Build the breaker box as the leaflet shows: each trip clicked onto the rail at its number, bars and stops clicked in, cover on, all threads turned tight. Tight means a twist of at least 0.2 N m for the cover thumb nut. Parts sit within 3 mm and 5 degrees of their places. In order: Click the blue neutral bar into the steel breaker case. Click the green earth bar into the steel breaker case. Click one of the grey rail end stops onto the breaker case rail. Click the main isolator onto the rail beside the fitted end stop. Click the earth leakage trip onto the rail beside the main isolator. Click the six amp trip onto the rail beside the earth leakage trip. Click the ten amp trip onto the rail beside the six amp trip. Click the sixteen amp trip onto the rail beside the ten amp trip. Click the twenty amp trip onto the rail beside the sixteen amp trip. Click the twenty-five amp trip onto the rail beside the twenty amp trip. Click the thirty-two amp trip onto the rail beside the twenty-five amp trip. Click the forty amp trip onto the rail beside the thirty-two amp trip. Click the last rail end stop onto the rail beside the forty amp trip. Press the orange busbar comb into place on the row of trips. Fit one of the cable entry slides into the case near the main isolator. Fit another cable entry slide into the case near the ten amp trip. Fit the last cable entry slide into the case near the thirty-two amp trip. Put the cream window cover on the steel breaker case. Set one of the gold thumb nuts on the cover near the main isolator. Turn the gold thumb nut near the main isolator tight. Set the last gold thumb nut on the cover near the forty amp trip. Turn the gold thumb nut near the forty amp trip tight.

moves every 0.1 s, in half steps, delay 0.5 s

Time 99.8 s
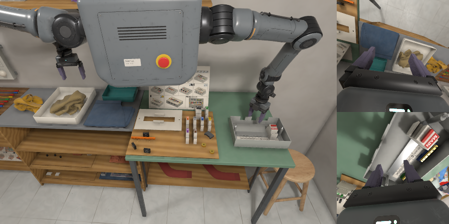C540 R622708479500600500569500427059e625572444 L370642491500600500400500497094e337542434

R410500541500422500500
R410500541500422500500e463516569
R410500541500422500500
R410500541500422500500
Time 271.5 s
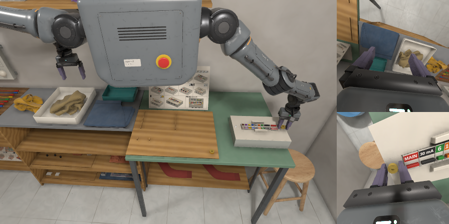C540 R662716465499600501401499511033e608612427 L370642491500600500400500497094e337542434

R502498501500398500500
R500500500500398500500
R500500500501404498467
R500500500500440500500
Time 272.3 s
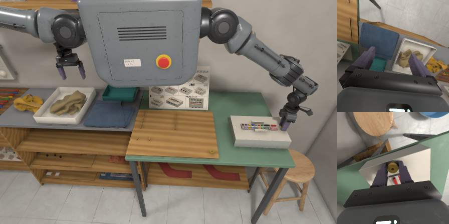C540 R662716465499600500489500401033e614603430 L370642491500600500400500497094e337542434

R498500499500508500500e495510496
R498500499500546500500
R500500500499586502500
R500500500499604502500
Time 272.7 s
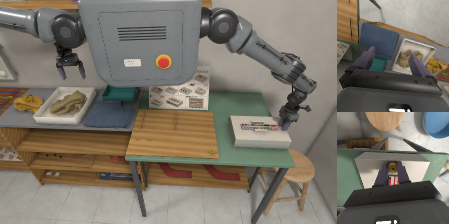C540 R662716465499600500516500401026e615602430 L370642491500600500400500497094e337542434

R500500500500606500500
R500500500500606500500
R500500500499606502500
R500500500499606502500
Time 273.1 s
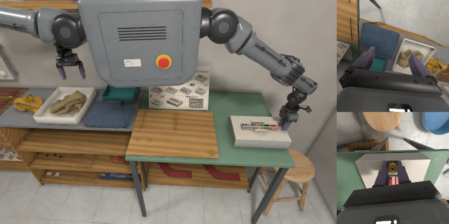C540 R662716465500600500501500400026e614604429 L370642491500600500400500497094e337542434

R500500500500606500500
R500500500499606502500
R500500500501606503500
R500500500502606501500e477526491
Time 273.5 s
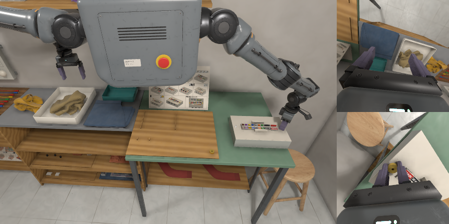C540 R662716465499600501429500429026e612607429 L370642491500600500400500497094e337542434

R500500500500606500500
R500500500499608502500
R500500500501606503500
R500500500502606501500
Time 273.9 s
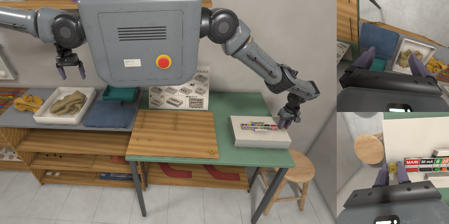C540 R662716465499600501400499503026e609611427 L370642491500600500400500497094e337542434

R500500500502606501500
R500500500502606501500
R500500500501606503500
R500500500501606503500
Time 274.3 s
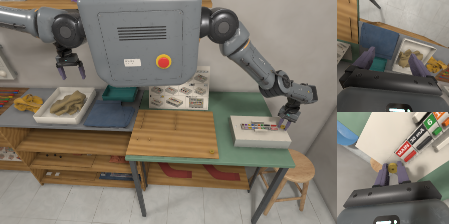C540 R662716465500600501433499575026e604616426 L370642491500600500400500497094e337542434

R500500500500606500500
R500500500500606500500
R500500500500604500500
R500500500500604500500
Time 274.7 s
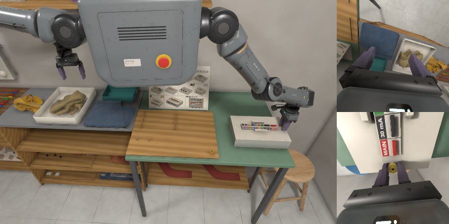C540 R662716465501600501508499600026e598622426 L370642491500600500400500497094e337542434

R500500500499606502500
R500500500499606502500
R500500500500598500500
R500500500500560500500
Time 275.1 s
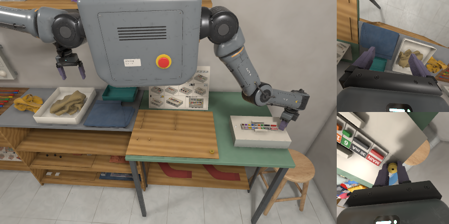C540 R662716465501600501578499563026e590628429 L370642491500600500400500497094e337542434

R500500500500522500500
hold
hold
R500500500500498500510
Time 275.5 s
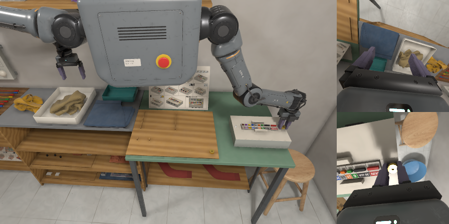C540 R662716465500600500599500487026e583632435 L370642491500600500400500497094e337542434

R500500500500498500507
hold
hold
R500500500500492500500
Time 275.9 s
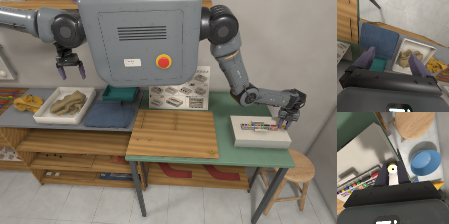C540 R662716465500600500592500460026e581633437 L370642491500600500400500497094e337542434

R500500500500456500500
R501500498500418500500e520492476
R503500499500400500500
R500500500502398501500
R499498502502398501500
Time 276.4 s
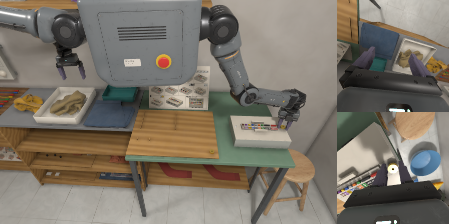C540 R662716465500600500592500462033e581633437 L370642491500600500400500497094e336542434

R500500500500398500500e537478478
R502500501501398498500
R500498500502398501500
R498500499502398501500
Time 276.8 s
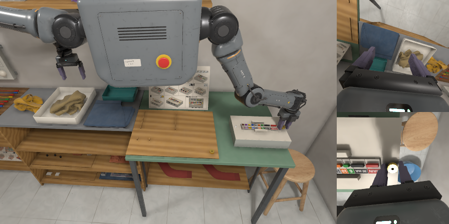C540 R663716465501600500598499522033e585631433 L370642491500600500400500497094e337542434

R500500500500398500500
R500500500500398500500
R500498500502398501500
R500498500500398500500
